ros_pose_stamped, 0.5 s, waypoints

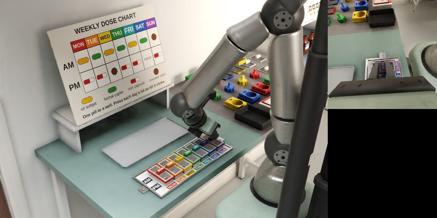R 291 17 899, 0 -65 -76, -100 -1 0, 17. Base. Camera -355 856 1616, 62 -60 -51, -69 -72 -1
pose: {position: {x: 0.2913, y: 0.0173, z: 0.8993}, orientation: {x: 0.666, y: -0.662, z: 0.244, w: 0.243}}
gripper: {position: 0.0171}
base: {forward: 0.0000, left: 0.0000, turn_left: 0.000}

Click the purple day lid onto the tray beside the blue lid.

pose: {position: {x: 0.2906, y: 0.0152, z: 0.9984}, orientation: {x: 0.696, y: -0.693, z: 0.135, w: 0.132}}
gripper: {position: 0.0772}
